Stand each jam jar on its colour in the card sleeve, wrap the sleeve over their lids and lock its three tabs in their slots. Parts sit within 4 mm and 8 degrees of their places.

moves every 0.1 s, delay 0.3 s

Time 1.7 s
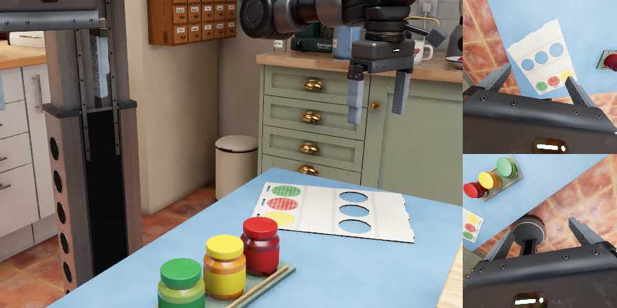C518 R447537399500600500422500438110e389455404 L562558466500600500422500438110e518518527

hold
B501500504
B503500514
B505500529
R503500500 L502501501 B508500543
R504500501 L503501502 B510501554
L503501502 B512501564
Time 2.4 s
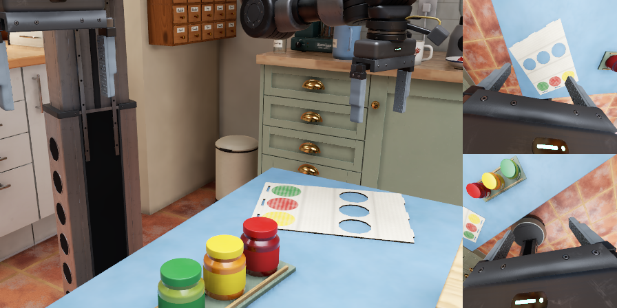C518 R453537399500600500424500435110e396455402 L565557470500600500424500435110e519518530

R502500501 B513501569
B514501573
L500499501 B514501575
L500500501 B514501573
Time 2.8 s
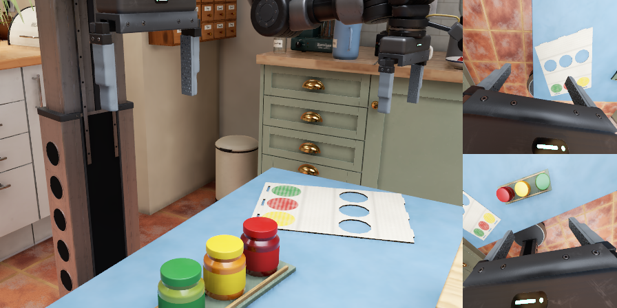C518 R485537404500600500437500422110e428455396 L582558495500600500437500422110e525518544

B513501566
B511501558
B509501548
L498498499 B507500536
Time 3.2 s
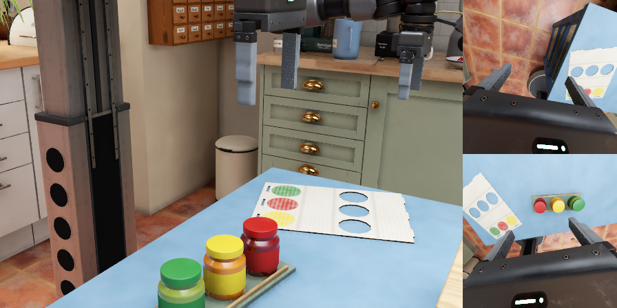C518 R520537416500600500455500411110e465455396 L595558526500600500455500410110e529518562

R497499499 L498498498 B504500521
hold
R497500498 L498499497
hold
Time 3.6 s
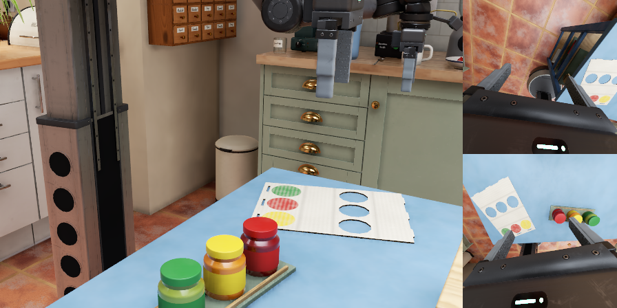C518 R536537426500600500466500406110e484455400 L599558543500600500466500406110e529518572

hold
hold
hold
L501500501
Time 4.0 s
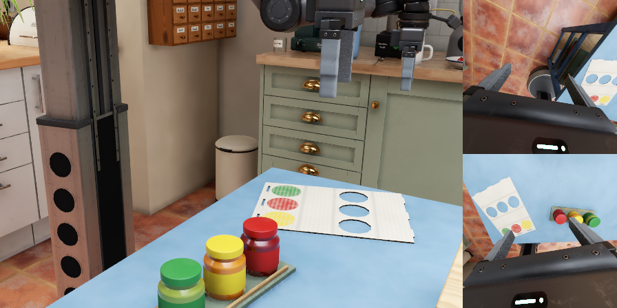C518 R535537425500600500466500406110e484455400 L598557542500600500466500406110e529518571

hold
hold
hold
hold
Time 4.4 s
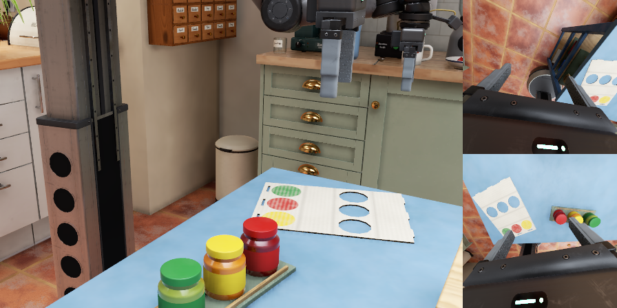C518 R536537426500600500466500406110e484455400 L598558542500600500466500406110e529518572

hold
hold
hold
hold
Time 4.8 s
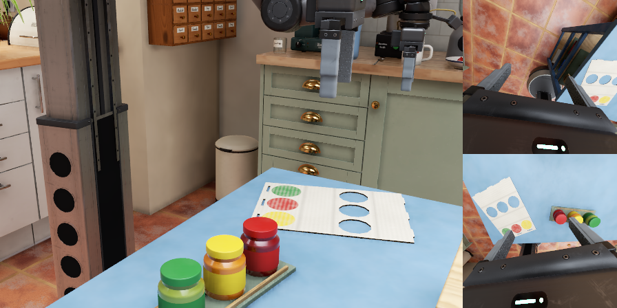C518 R536537426500600500466500406110e484455400 L598558542500600500466500406110e529518572

hold
R500501500 L500501500
R500504500e500505500 L500504500e500505500
R500511500e500511500 L500511500e500511500
R500518500e500518500 L500518500e500519500
R500524500e500523500 L500524500e500523500
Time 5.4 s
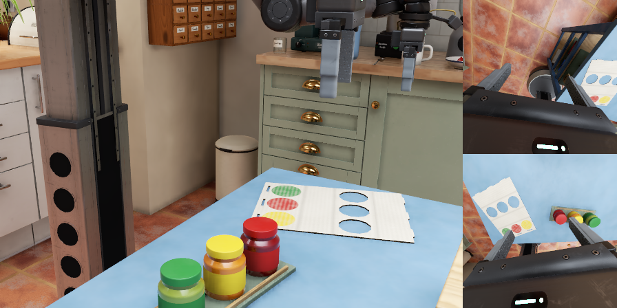C518 R536538425500600500466500406110e484456400 L598558542500600500466500406110e529518572

R500530500e500528500 L500530500e499525501
R500528500e500527500 L500528500e500524501
R500524501e500524500 L500524501e500523501
R500521501e500522500 L500521500e500523500
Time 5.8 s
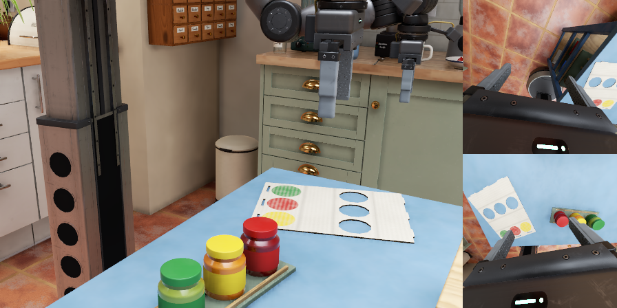C518 R536547425500600500466500406110e484465400 L598567542500600500466500406110e529526572

R500523500e500523500 L499523500e500523500
R500522500e500522500 L500522500e500523500
R500522500e500522500 L500522500e500523500
R500522500e500523500 L500523500e500523500
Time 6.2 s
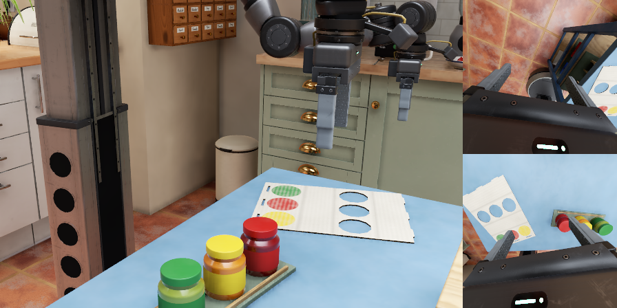C518 R536557426500600500466500406110e484474400 L598577542500600500466500406110e529536572

R500522500e500523500 L500523500e500523500
R500522500e500523500 L500523500e500523500
R500521500e500522500 L500521500e500523499
R500517500e500519499 L500516500e500522498
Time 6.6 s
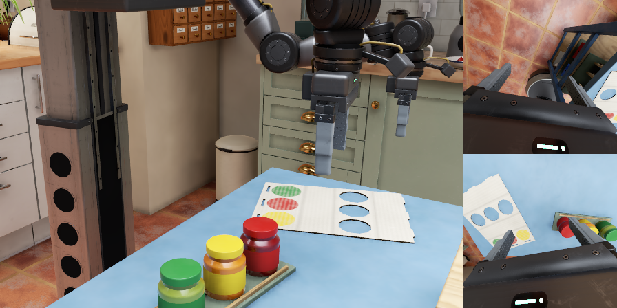C518 R536565425500600500466500406110e484483400 L598586542500600500466500406110e529545572

R500509500e500511499 L500508500e500514498
hold
hold
hold
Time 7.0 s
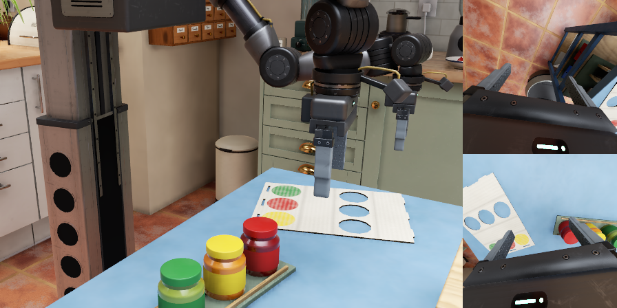C518 R536572425500600500466500406110e484490400 L598592542500600500466500406110e529553571

hold
hold
hold
L503498499500500498500
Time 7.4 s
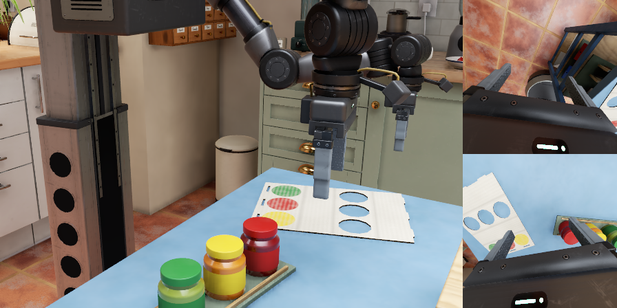C518 R536572425500600500466500406110e484490400 L598592542500600500466500406110e529553571

L509491496499499493500
L517481491499498487500
L524469484497498481500
L528457476495499475500
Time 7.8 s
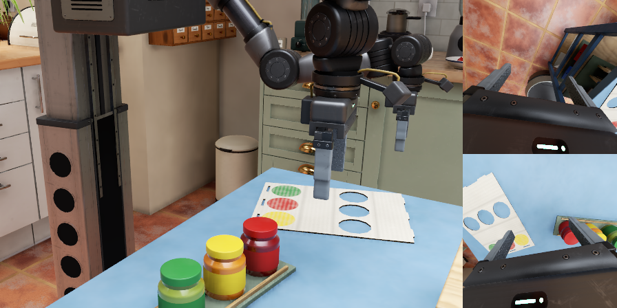C518 R536572425500600500466500406110e484490400 L600591542504600500466501406110e529553572

L527444466491500469500
L521432454486502465500
L511420441481507463500e510496515
L501413434476512463500e518491521
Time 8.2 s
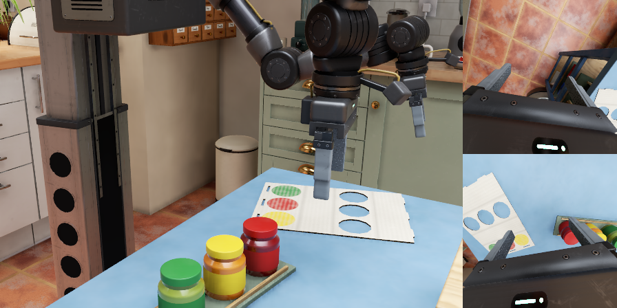C518 R536572425500600500466500406110e484490400 L610575533535594494469506405110e531552575

L492415436474517467500e526484529
L483428445474522475500e531479536
L474446456477525484500e532474540
L464465467482528493500e532470544
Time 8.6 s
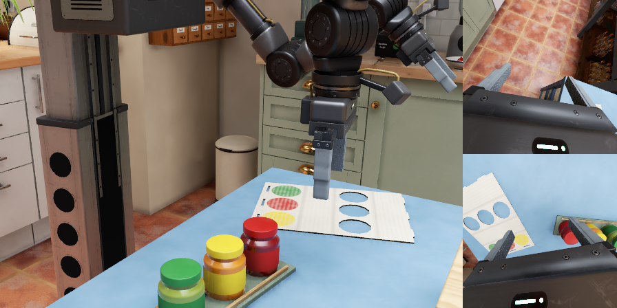C518 R536572425500600500466500406110e484490400 L612543509571561465458497409110e537549583

L454484478487530501500e529466545
L448502491493530509500e526464546
L445517505499527515500e521464545
L446527519504524520500e517464543
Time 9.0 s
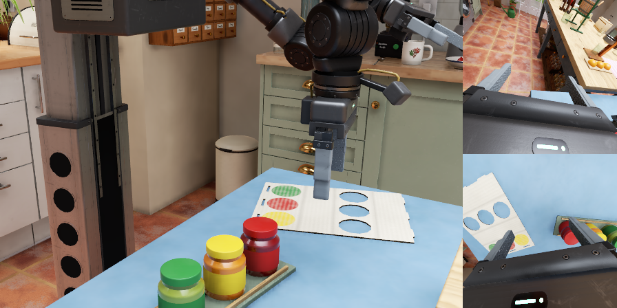C518 R536572425500600500466500406110e484490400 L599527495559538429429484432110e549538599

L449532530508520523500e512467540
L454534538511515525500e509468537
L459531542513511524500e506471532
L466527542513508522500e504475527
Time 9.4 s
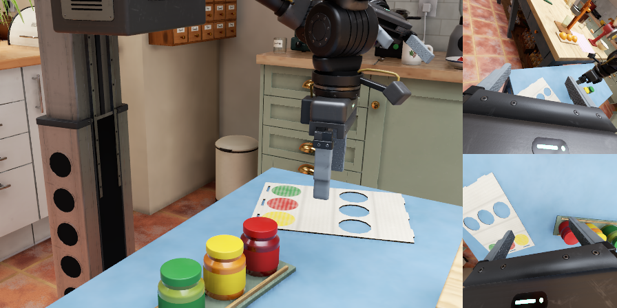C518 R536572425500600500466500406110e484490400 L578536500523549416417466457110e556525616

L473521537512505518500e502480522
L481515529509503514500e501485515
L488509519506502509500e501490509
L495504510504501505500
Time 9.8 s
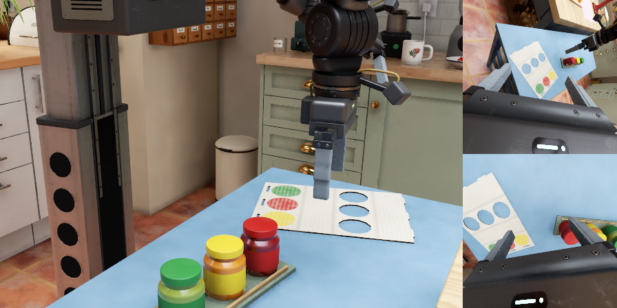C518 R536572425500600500466500406110e484490400 L564547515497565424424449459110e557515627

hold
hold
R496501497501497500470
R492501494501494499500e491494493
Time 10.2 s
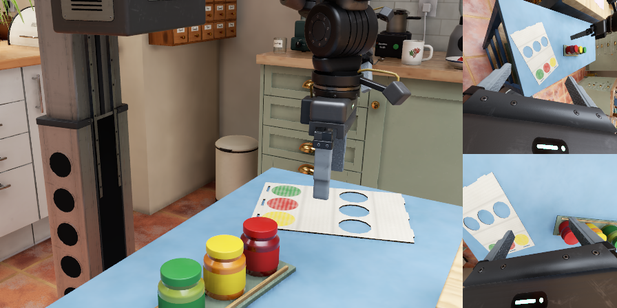C518 R536572426500600500466500406110e484490400 L561549520491569428428445457110e557512629

R486502489502489498500e481492487
R481502485503484498500e475487484
R477503481504481497500e472485482
R476503481504480497500e470484483
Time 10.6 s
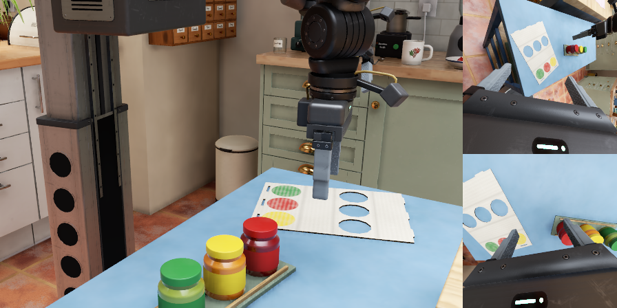C518 R533573423501600501473502404080e481489397 L561549520490569428428445457110e557512629

R475503481504480497500e469489484
R475503481504480496500
R476503480504480496500
R476503480503480496500
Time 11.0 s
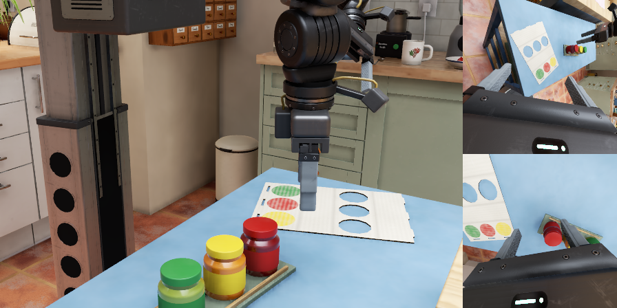C518 R524574416503600507499507400080e469483390 L561549520490569428428445457110e557512629

R476503480503479495500
R475503481503480495500
R476503480503480495500
R476503481502480495500
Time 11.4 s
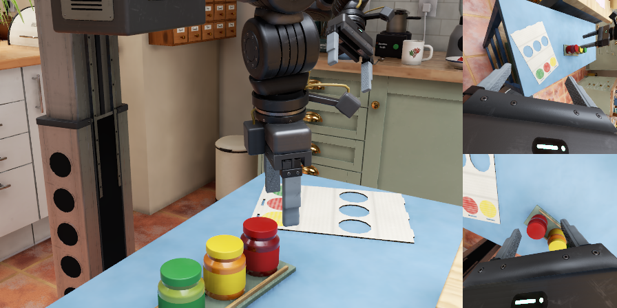C518 R515575408506599513527511404080e456484385 L561549520490569428428445457110e557512629

R476503480502480494500
R475503481502480494500
R475504480502481493500
R476503481502481493500
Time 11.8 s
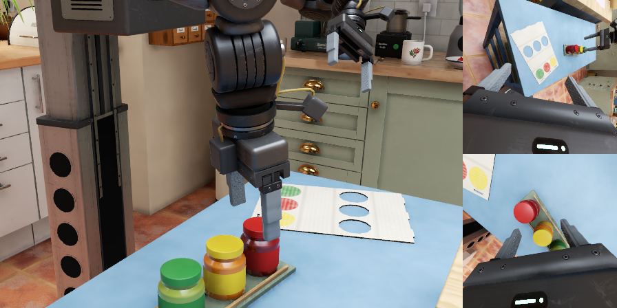C518 R505576400509598519553511416080e443484382 L561549520490569428428445457110e557512629

R476503480502481493500
R477503481502480493500
R477503481501481493500
R478503483501482493500
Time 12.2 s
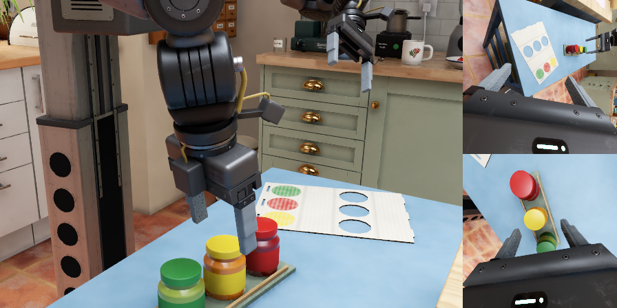C518 R496578392512596525574508433080e432484381 L561549520490569428428445457110e557512629

R482502486501486494500
R488501490501491496500
R494500495500496498500
hold
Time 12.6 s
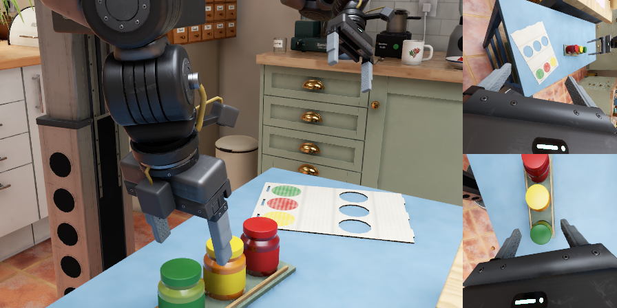C518 R488579386515594530588501453080e425484381 L561549520490569428428445457110e557512629

hold
hold
hold
R500506500
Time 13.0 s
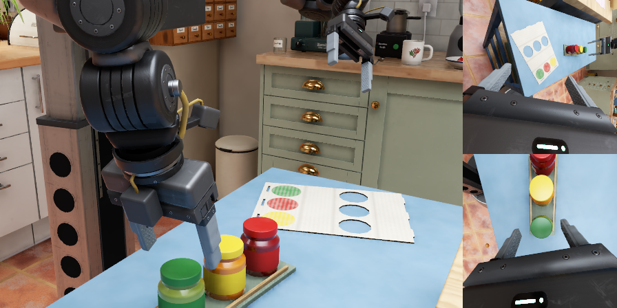C518 R486579384515594531590500456080e423485382 L561549520490569428428445457110e557512629

R500514500
R500526499
R500533499
R500531499
R500522499
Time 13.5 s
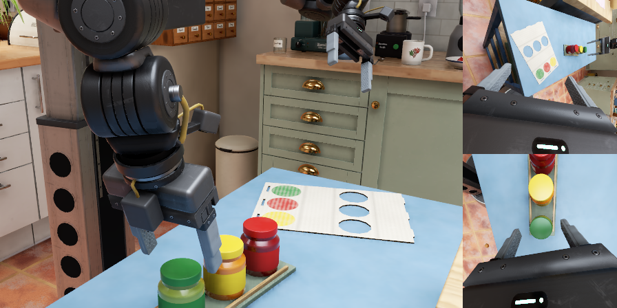C518 R486582384515594531590500456080e425486382 L561549520491569428428445457110e557512629

R500511499
hold
hold
R500499500500500500462
